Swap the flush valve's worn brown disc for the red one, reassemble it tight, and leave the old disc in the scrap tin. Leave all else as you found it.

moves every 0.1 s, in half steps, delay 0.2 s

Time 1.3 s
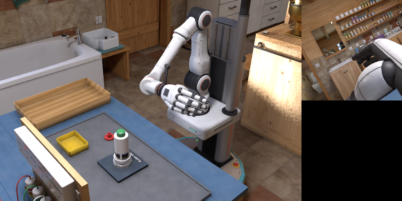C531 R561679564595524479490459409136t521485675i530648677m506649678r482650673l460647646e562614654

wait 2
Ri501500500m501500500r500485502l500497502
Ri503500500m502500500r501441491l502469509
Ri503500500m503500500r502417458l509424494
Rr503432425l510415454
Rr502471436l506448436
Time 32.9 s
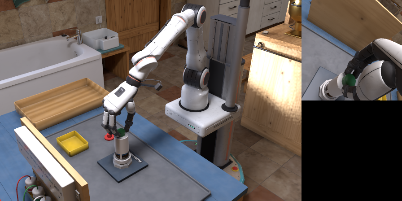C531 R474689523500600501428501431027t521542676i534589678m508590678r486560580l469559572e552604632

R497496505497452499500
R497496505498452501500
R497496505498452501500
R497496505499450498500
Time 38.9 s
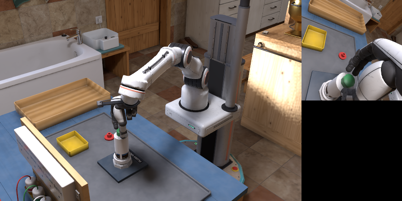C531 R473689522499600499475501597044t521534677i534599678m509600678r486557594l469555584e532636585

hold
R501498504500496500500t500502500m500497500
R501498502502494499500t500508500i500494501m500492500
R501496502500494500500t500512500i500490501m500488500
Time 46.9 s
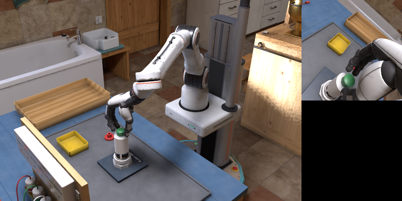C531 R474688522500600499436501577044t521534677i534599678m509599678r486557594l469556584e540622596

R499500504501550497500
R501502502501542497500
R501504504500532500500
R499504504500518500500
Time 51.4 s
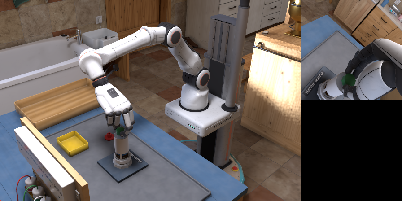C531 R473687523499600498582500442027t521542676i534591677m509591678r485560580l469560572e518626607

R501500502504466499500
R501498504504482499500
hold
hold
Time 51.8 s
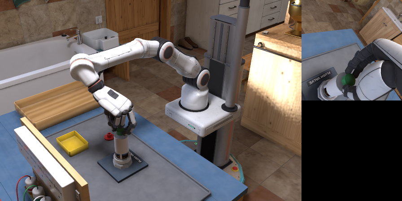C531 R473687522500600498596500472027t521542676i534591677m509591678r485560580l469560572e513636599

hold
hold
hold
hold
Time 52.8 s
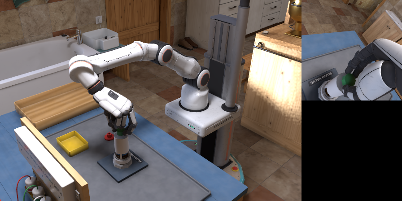C531 R473687523500600500596500473027t521542676i534591677m509591678r485560580l469560572e512637599

R497456503500510500500
R484444509498522501500
R469454514498534501500
R453482522500546500500
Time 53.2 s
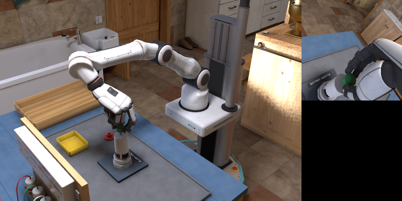C531 R472681523500600500595500468027t521543676i534590677m509591678r485560580l469560572e512636600

R442514523500556500500
R444532523498562501500
R452540520496566501500
R458544518497568503500
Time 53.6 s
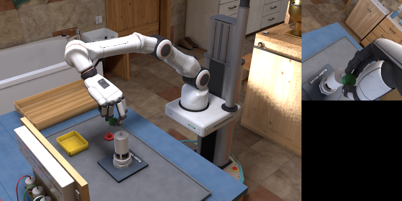C531 R461680527501600501573500432027t521543676i534590677m509591678r485560580l469560572e513629609

R461548517497570503500
R465548516497570503500
R467550515497570503500
R469550514497570505500
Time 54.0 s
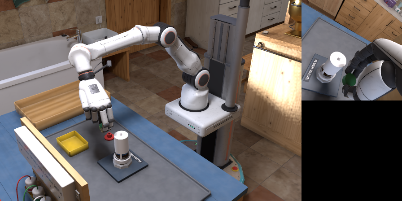C531 R453689530502600501537500407027t521543676i534590677m509591678r485560580l469560572e520618619

R471554514497570505500
R473558513497570505500
R473564513499570504500
R478562511499560504500t500516496m500492498r500501499
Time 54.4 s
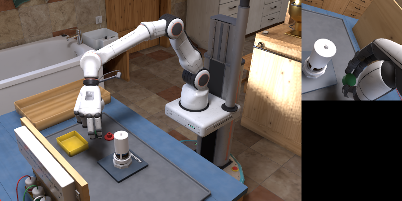C531 R446701532502600500485500401027t521543676i534590677m509591678r485560580l469560572e528613624

R482564510499554504500
R485568507499548504500
R489572504499538504500
R495564504501524504500
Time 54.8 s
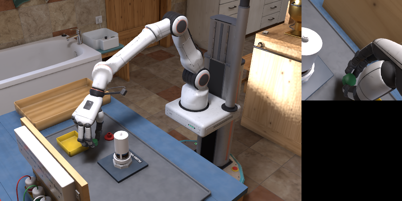C531 R441717535502600499441500419027t520543676i534590677m509592678r486561579l469560572e530612623

R499548504501512504500
R503534501
R503522501
R501514502
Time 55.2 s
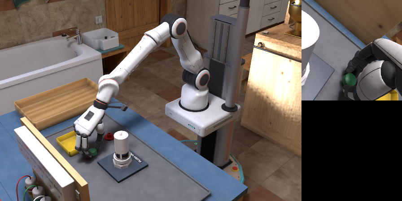C531 R440727535500600499432500427027t520543676i534590677m509592678r486561579l469560572e528614620

hold
R501500502
hold
Rt501514496m500491497
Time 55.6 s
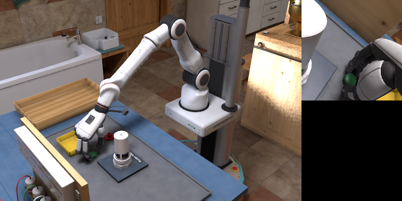C531 R440730535500600500432499427027t520543676i534590677m509592678r486561579l469560572e528614619

Rt501507498i500497499m500496498
R501498502500502500500t500499500i500501500m500501500
hold
Rt500499500i500502500m500502500
Rt500498500i500502500m500502500
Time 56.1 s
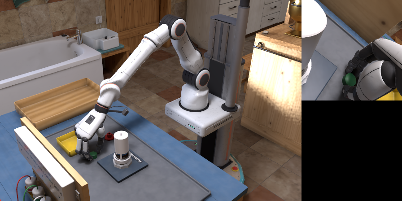C531 R440730535500600500431500428030t520541676i534592677m509593679r486561579l469560572e528614619

Rt500497500i500503500m500503500
R503484501500502500500t501491500i500509500m500508500r500497504l500499502
R503460501499504498500t501486500i500515500m500512499r500497509l501497508
R505430503494512496500t501483500i500518500m500516499r500498507l501498505
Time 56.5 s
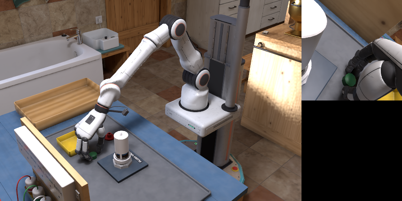C531 R440729535500600500431500428039t520537676i534596677m509598678r486560580l469559573e528614620

R509406503491526492500t501482500i500518501m500516500l501498508
R518396504486540490500t500483500i500517500m500516500r500500503l501499506
R527400506483548487500i500509500
R532408506479552486500t500494500r500500503
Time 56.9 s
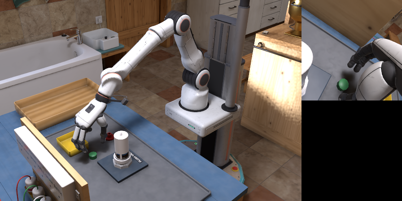C531 R442711535504600492419499442083t521515677i534620678m509618678r486558588l470556582e536609625

R533416504477554489500r500500503
R534424506479554492500r500500503
R537434505479552494500r500500503
R541438503480550496500
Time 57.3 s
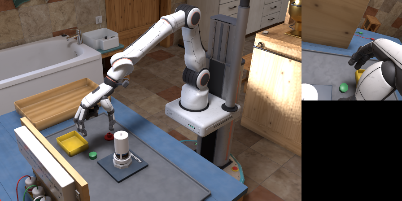C531 R449693535505596473402499478093t521509677i534624678m509623678r486557592l470556584e548604633

R546444504480548498500
R552446504479548501500
R559450501478550503500
R569462498478550503500
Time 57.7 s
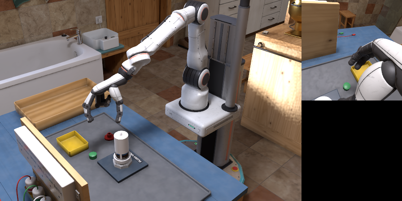C531 R458680535493590458401499516093t521509677i534624678m509623678r486557594l470556584e558602641

R580482494479550507500
R586502493482550508500
R581534490482546508500
R564560489486538509500
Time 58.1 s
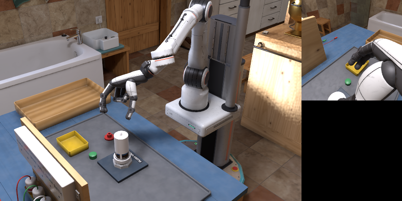C531 R473675534470581450414500552093t521509677i534623678m509624678r486557594l470556584e562602644

R539562489491524505500
R518548492496514501500
R506530498500506500500
R502518499500502500500
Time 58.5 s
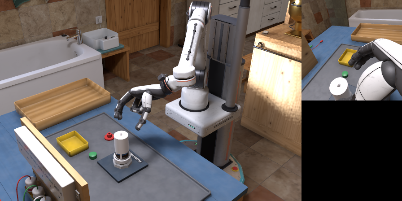C531 R481686532455575452427500569093t521509677i534623678m509624678r486557594l470556584e560603635

R500508500
R500502500499500498500
hold
hold
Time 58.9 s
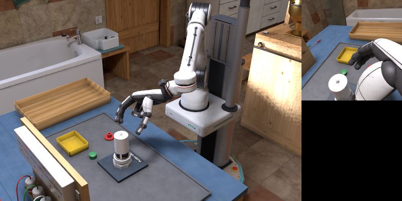C531 R481688531454575453428500570093t521509677i534623678m509624678r486557594l470556584e559603633

R491516492t500503500i500497500m500497500
R482532483t500506500i500494500m500495500
R473546475m500495500
R472544473t500505500i500494500m500495500
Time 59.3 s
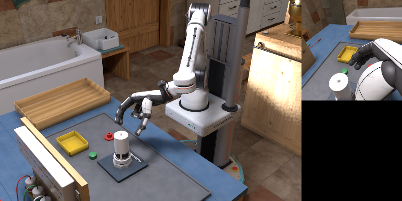C531 R479692529455576453428501570088t521512677i534620678m509621678r486557594l470556584e558604630

R478536478t500504500i500495500m500495500
R485522486t500504500i500495500m500495500
R492508496t500504500i500495500m500495500
Rt500504500i500495500m500495500
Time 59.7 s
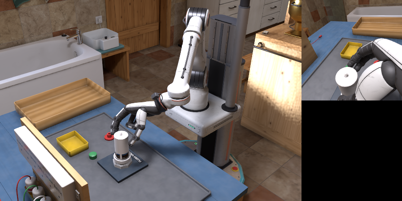C531 R475700524455576453428501570075t521517677i534614678m509614678r486557594l470556584e555606621

Rt500504500i500495500m500495500
Rt500504500i500495500m500495500
Rt500504500i500495500m500495500
Rt500504500i500495500m500495500
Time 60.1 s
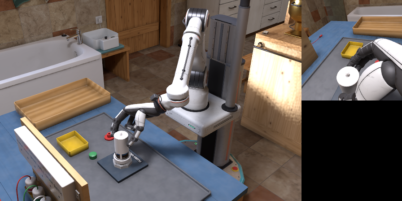C531 R474700524455575453428501570063t521523677i534606678m509607678r486557594l470556584e555606621

Rt500504500i500495500m500495500
Rt500504500i499500500m500495500
Rt500504500i500501500m500501500
Rt500501500i500499500m500499500
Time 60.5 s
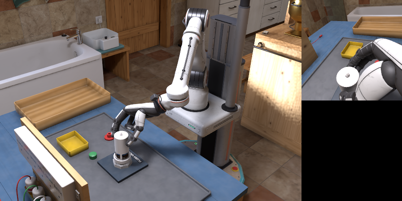C531 R474700524455575453428501570055t521527677i534604678m509603678r486557594l470556584e555606621

Rt500506499i500495499m500496498r500500498l500500499
R501496502t501513498i499491499m500491498r500500496l500500496
R501476502t501518497i499490498m500489497r500500496l501500496
R501450502r500500496l501501496
R501424502t501518496i499490498m500489497r500500496l501501496
R501408502r500500496
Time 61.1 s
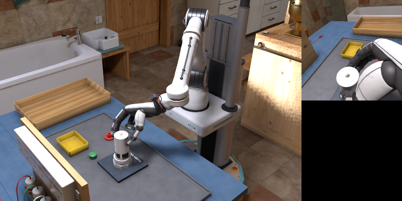C531 R474695524455576453428501570052t521529677i534602678m509602678r486557589l470556580e556605623

R501406504r500501496l500501497
R499406503r500501496l500501497
R498406501
R500408500r499501496l500501497
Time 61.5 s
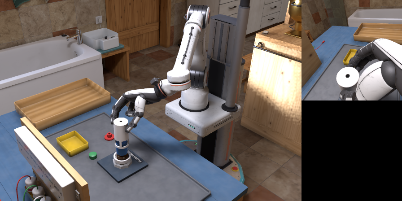C531 R475676524455576453428501569052t521528676i534602678m509602678r486558584l470558576e558604630

R509426489
R516452473498498501500
R529496453499496503500t502519497r500502499l500501499
R537534439501494502500
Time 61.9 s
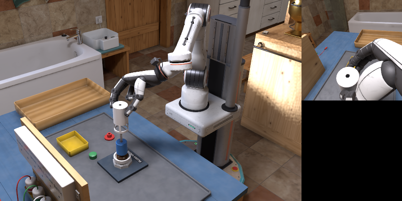C531 R476661522455576452428501569052t521528676i534602678m509602678r486559581l469559573e558603630

R539564432500494500500
R537576435498492501500
R537586439498492501500
R535588446498492501500
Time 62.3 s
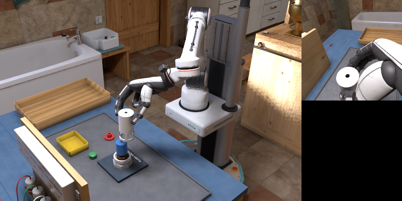C531 R483669509457576451425500567052t522528676i534602678m509602678r486560580l469560572e558607619

R532594451497490499500
R527598460499490498500
R520598470
R515598480500496500500
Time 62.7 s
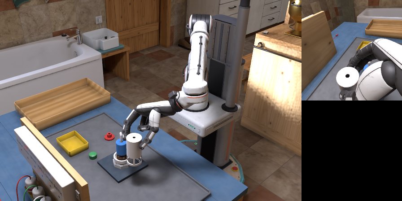C531 R491691495460575448421500562052t522528676i534602678m509602678r486560580l469560572e558612607

R506574494498496501500
R503550501
R501530504
R501520504
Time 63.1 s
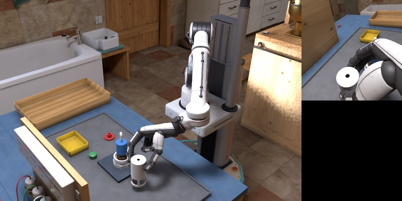C531 R493709492460575447420500560052t522528676i534602678m509602678r486560580l469560572e557616600

R499508504
hold
hold
hold
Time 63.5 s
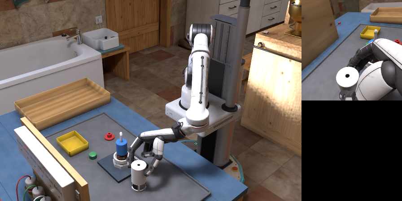C531 R493711492461575447420500560052t522528676i534602678m509602678r486560580l469560572e557616599

R501500502500502500500t500510499i499495500m500495499
Rt501500500i500499500m500499500
R501498502500502500500t500499500i500501500m500501500
Rt500499500i500502500m500502500
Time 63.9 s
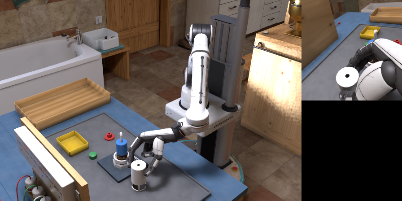C531 R493711492460575448421500561054t523527677i534602678m509602678r486560580l469560572e557617599

Rt500499500i500502500m500503500
R501496504t500498500i500503500m500503500
R509482514t499492500i500508500m500509500r500500504l501498504
R517464526t499489500i500512500m500512500r500498505l500498504
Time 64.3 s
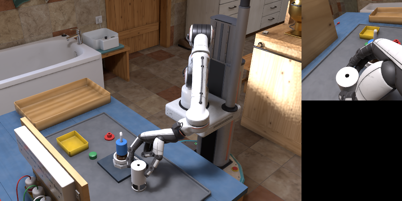C531 R493711492460575448421500561058t523525677i534605678m509605678r486560580l469560572e557617598

R525440542499502498500t499492500r500496506l501497508
R525428555r500498507l500499505
R512424568500504500500i499502500r500499506l500501504
R496428577500508500500r500501505l501500502
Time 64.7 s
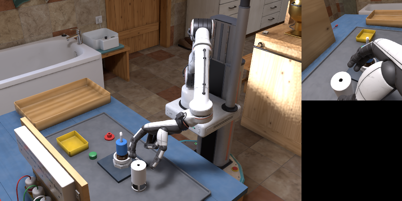C531 R498700500460575448421501562080t521516677i534616678m509617678r486557587l469556580e560611609

R477438583500510500500r500500503l501500502
R459452587502510499500r500500503
R445480588502510499500l500499502
R440504585501508502500
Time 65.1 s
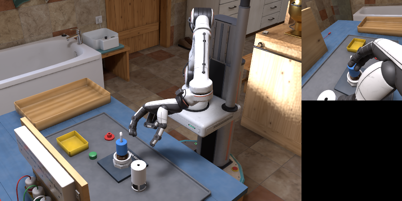C531 R494688517457575450425501566081t521515677i533617678m509617678r486557593l470557582e560604626

R449530561501506502500
R459542537500506500500l501499501
R474538517
R487522506
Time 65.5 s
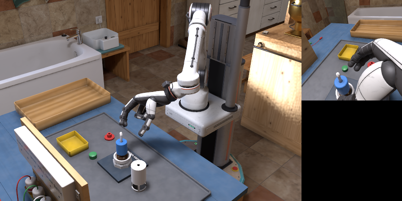C531 R483692531455575451427501569081t521515677i533617678m509617678r486557594l470556584e559603632

R496508501503502501500
hold
hold
R501498502
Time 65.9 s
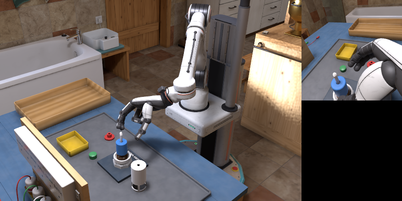C531 R481696531454575453428500570081t521515677i533617678m509617678r486557594l470555585e559604630

R500500500t500503500i500498500m500497500
R491514492t500505500i500495500m500495500
R482530483t500505500m500495500
R473544475t500504500i500495500m500495500
R472544473t500504500i500495500m500495500
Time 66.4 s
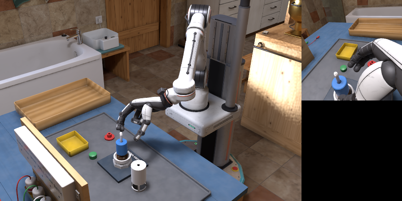C531 R479699529454576453428500570072t521519677i533613678m509613678r486557594l470555585e557604626

R479536480t500504500i500495500m500495500
R485522488t500504500i500495500m500495500
R492508496t500504500i500495500m500495500
Rt500504500i500495500m500495500
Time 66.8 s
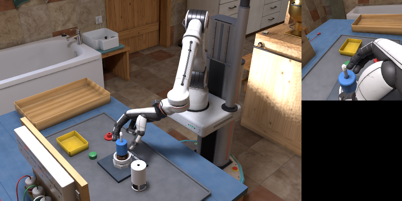C531 R474707524454576453428500570060t522524677i533606678m509605678r486557594l470555585e554607618

Rt500504500i500495500m500495500
Rt500504500i500495500m500495500
Rt500505500i500495500m500495500
Rt500505500i500495500m500495500
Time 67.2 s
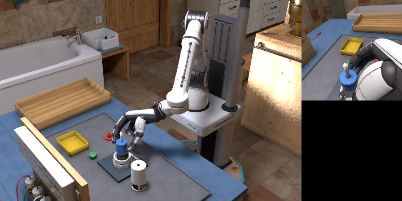C531 R474707524454575453428500570050t522529677i533600678m509600678r486557594l470555585e554607618

Rt500505500i500494500m500499500
Rt500505500i500499500
Rt500501499i500498499m500498499
R501496502t500506499i500495499m499495499r500500498l500501499
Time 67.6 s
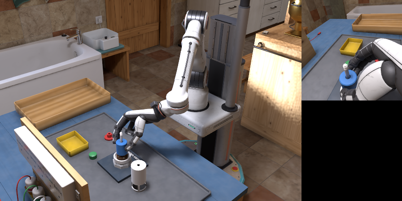C531 R474707524454575453428500570043t522534677i534598679m509598678r486557594l470555585e554607618

R501478502t501511498i499492498m499492498r500500496l501500496
R501454502t501515497i499491498m499491497r500500496l501501496
R501430502r500500496l501501496
R501420502t501515497i499491498r500500496l501501496
R501414502r500500496
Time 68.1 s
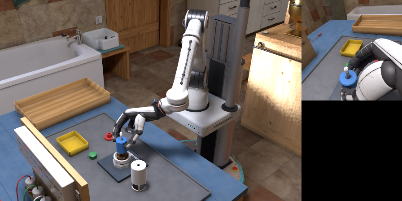C531 R474701524454575453428500570040t522535677i534596678m508596678r486557590l470556581e555606622

R502412499r500501496l500501497
R504410501m500492498r499501496l500501497
R510418499500498500500
R531442492498496501500r499501496l500501497
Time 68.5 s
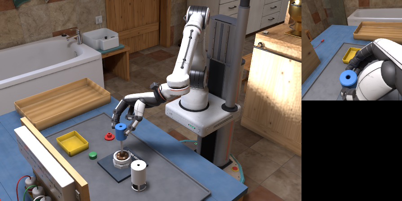C531 R475681524455576453428500570040t521535677i534596678m508596678r486557584l470558576e557604628

R553476487498496501500
R573508480500492500500
R581534477500490500500r500502499l500501499
R585552476500488500500
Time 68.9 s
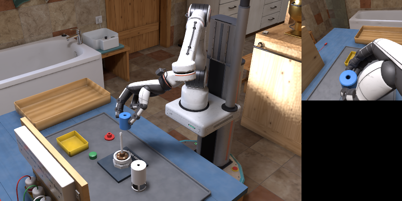C531 R483673521456575451426501568040t521534677i534596678m509596678r486558581l469559573e560603631

R581560477500486500500
R578566481499486498500r500502499
R574568482499486498500
R570572481499484498500
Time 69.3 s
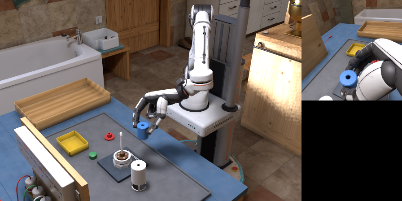C531 R501684516460575448421500561040t521534677i534596678m509596678r486560580l469560572e562604628

R564574483499486498500
R559582487499488498500
R551584487499488498500
R537588492501490497500
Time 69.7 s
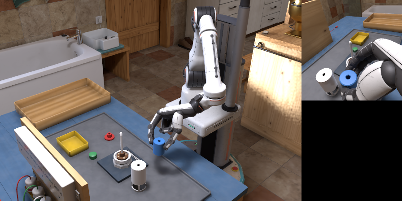C531 R517703511465575444415500553040t522534677i534596678m509596678r486561580l469560572e565606621

R522584497501492497500
R510562499
R503540501
R499526503
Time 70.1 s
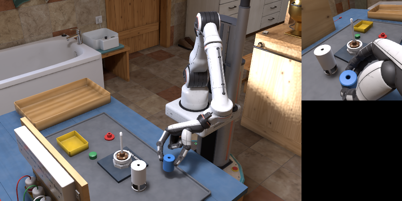C531 R523719509468575442412500548040t521534677i534596678m509596678r486561580l469560572e567609612

R499518503500500500500
R499510503
hold
hold
